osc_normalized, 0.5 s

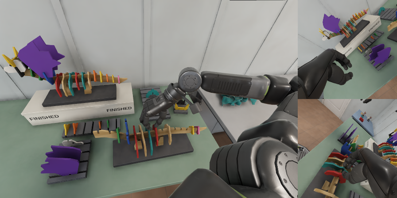R 298 -278 975, 2 5 -100, 48 88 6, 12, tips 15 33 124, 24 60 125, 6 61 125, -10 41 64, -22 39 57. L 446 202 1103, 5 -3 -100, -76 64 -6, 12, tips 15 -33 124, 24 -60 126, 6 -60 125, -10 -40 66, -22 -39 59. Base. Head -40 41. Camera 69 -55 1407, 55 -48 -68, -65 -76 2

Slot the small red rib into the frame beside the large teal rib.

[-0.013, -0.012, -0.050, 0.000, 0.000, 0.000, 0.74, 0.000, 0.000, 0.000, 0.000, 0.000, 0.000, 0.000, 0.000, 0.000, 0.001, -0.006, 0.015, 0.000, 0.002, 0.006, -0.005, 0.001, 0.002, 0.000, 0.000, 0.000, 0.74, 0.000, 0.000, 0.000, 0.000, 0.000, 0.000, 0.000, 0.000, 0.000, 0.000, 0.000, 0.000, 0.000, 0.000, 0.000, 0.000, 0.000, 0.000, 0.000, 0.000]
